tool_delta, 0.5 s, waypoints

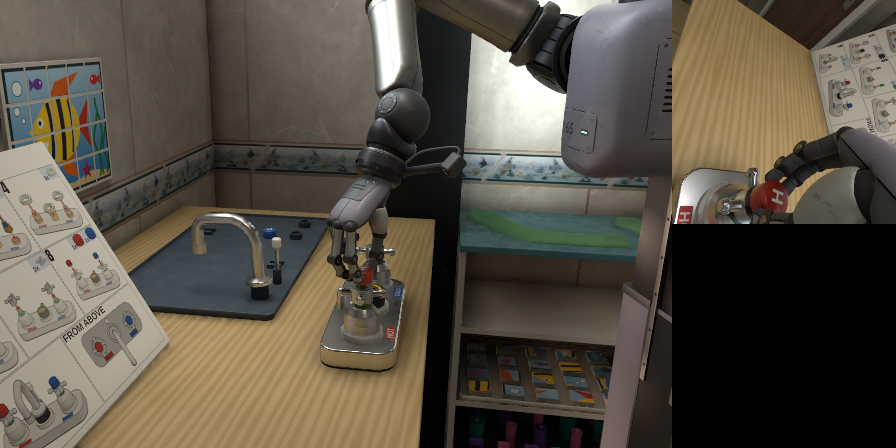R 36 281 727, 8 100 1, -74 7 -67, 19, tips 12 24 104, 20 54 105, 5 55 104, -9 36 47. Base. Camera 396, 0 29 96, 100 -1 0

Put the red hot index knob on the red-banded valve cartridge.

R500500504489500500485t501515495i498490497m500494498r500500500 B500500500
